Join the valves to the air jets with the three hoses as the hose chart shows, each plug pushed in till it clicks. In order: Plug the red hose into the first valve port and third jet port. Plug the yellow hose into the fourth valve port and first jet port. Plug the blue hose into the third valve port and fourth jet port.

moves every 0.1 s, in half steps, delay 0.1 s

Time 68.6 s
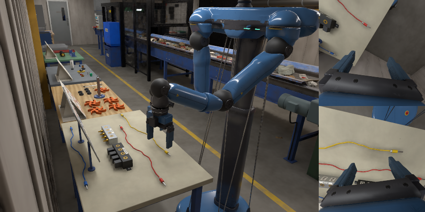C521 R496662576500600500574500433094e568625603 L502622462500600500574500433094e571587495

hold
B500498499
B499493498
B498487495
B497481493
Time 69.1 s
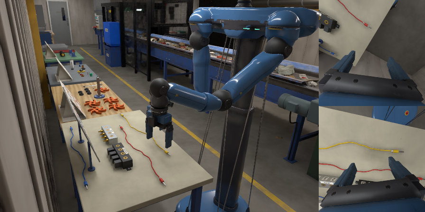C521 R495662577500600500574500433094e568625604 L501622463500600500574500433094e570587496

B496474491
B496468488
B495464486
B494460485
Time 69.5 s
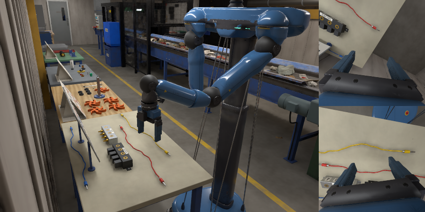C521 R487662591500600500572500430094e561625614 L489622477500600500572500430094e561587506

B493456484
B493453483
B493450482
B492448480
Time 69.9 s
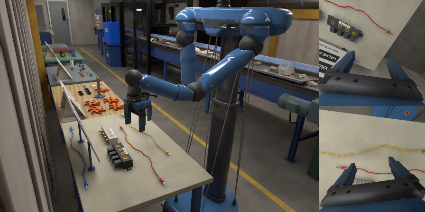C521 R476662613500600500568500427094e551625632 L472622499500600500568500427094e545587524

B492448480
B492448481
B492449481
B492451482
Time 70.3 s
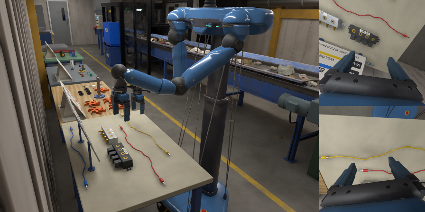C521 R463662640500600500563500423094e540625654 L452622527500600500563500423094e527587546

B493454483
B494457484
B495461485
B495466487
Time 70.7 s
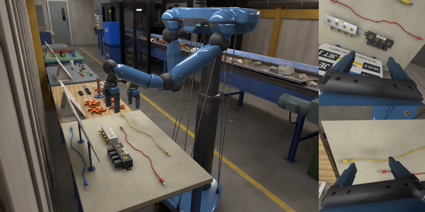C521 R454662664500600500559500419094e531625674 L437622551500600500559500420094e512587567

B496471489
B497476491
B498482494
B498489496
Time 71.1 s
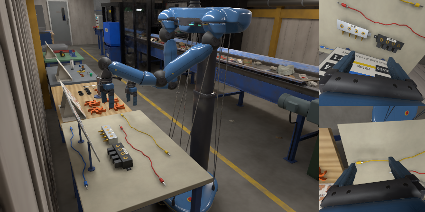C521 R449662677500600500557500418094e525625687 L429622565500600500557500418094e503587581

hold
hold
hold
hold
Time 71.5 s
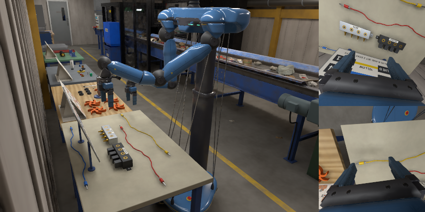C521 R448662681500600500556500417094e525625690 L427622568500600500556500417094e502587584

hold
hold
hold
hold
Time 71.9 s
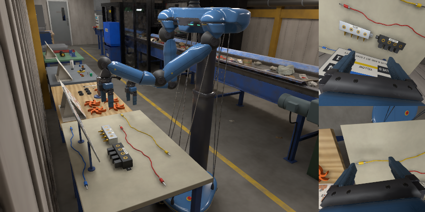C521 R448662680500600500556500417094e525625690 L427622568500600500556500417094e502587584

hold
hold
R500502494502496500500 L509508491500504498500
R497504488506490500500 L521520482498512494500
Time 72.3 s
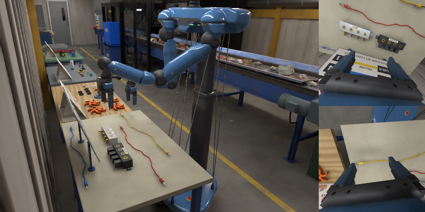C521 R448662680500600500556500417094e525625690 L427622568500600500556500417094e502587584

R496508480510482497500 L535538467495520490500
R496512472514478495497 L548550454495526486497
R493514466518474495500 L558560447495530484500
R493514464518472497500 L559562441493534485495
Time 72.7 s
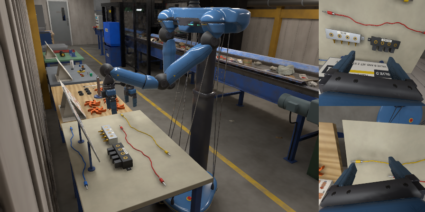C521 R447665675502600509568506427094e522625691 L436631560508600496541493409094e506591582

R493514464516470497500 L561562441493534485500
R493514466516470495497 L562562443493534485500
R493512466518472495500 L560562443493534485500
R491512467518472497500 L560560443493532483500
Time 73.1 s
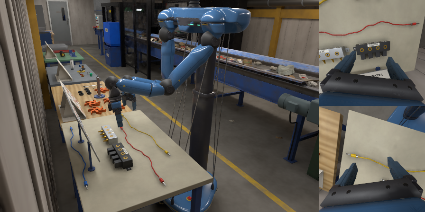C521 R445668667502597523583512445088e516625689 L450646547518598488514485402089e513599579

R491514467516472497500 L558554443493532483500
R491514467516472495500 L558548443493534483496
R491512465516472495500 L558540443493534483500
R491512465516472497496 L558534443495532482500
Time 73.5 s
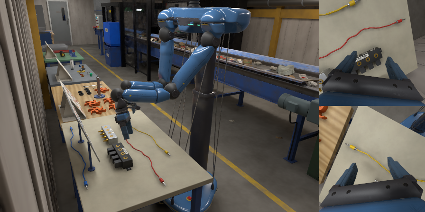C521 R444671661499594535592515464088e510625686 L461656536526594479490481402085e520604578

R491512467516472497500 L558530445495532482500
R491512467516472495495 L556528445494532480500
R491512467518472495500 L556528445494532480500
R491512467518474497500 L556528445494532480496
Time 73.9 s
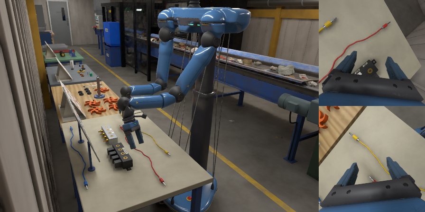C521 R441674652492588547598514490083e505624680 L475664521533588467460481410085e527609577

R489512465516474497500 L556530443494532480500
R489512465516472495497 L554528444494532480495
R491512467516472495500 L556528443495532482500
R491512465516472497500 L556528445495532482500
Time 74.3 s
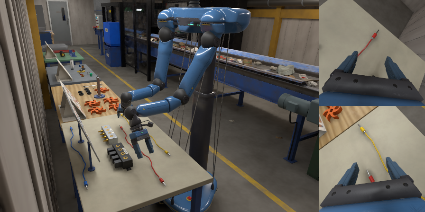C521 R439677644484581556599511512080e500623673 L488671509536582455437486424080e534612576

R489512465516472497500 L554528446494532480500
R489512465516472495500 L552528446494532480500
R489510465514474495500 L552526446495530482500
R491510469514476497497 L546524450495528484497
